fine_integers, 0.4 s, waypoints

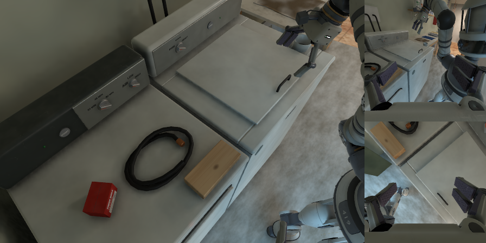R 245 -399 1199, 39 -2 -92, 7 -100 5, 120. L 321 78 1217, -33 -93 -16, -94 31 14, 120. Camera 552 135 1692, 3 -55 -83, -100 2 -6
24531,-39903,119941,30430,1277,6174,11996,32068,7775,121722,11381,-13972,7912,11999

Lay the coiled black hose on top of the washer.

29710,-42558,113960,29228,7646,2422,12000,32093,7768,121679,11382,-13966,7900,12000
